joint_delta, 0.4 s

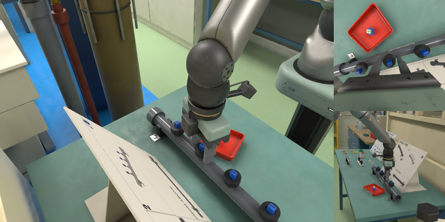R joints 9 33 13 102 -10 46 22, 561 8 76, 0 0 -100, 23 97 0, 45. Torso joints 475. Camera 814 249 515, -41 -61 -68, -80 59 -4

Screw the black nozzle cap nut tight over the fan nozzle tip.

R587517616501409511069500
